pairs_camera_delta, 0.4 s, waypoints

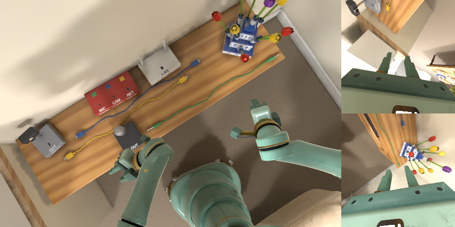R 271 -17 867, 6 -47 88, -37 -83 -42, 36. L -176 204 908, -66 43 61, 70 63 32, 36. Base. Camera 1227, 0 -9 -100

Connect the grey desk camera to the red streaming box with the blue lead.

R: position x=+23 y=-2 z=+23 rotation rx=-8.8 ry=+24.3 rz=+0.7 | L: position x=-41 y=-1 z=-8 rotation rx=-10.6 ry=+11.3 rz=+17.6
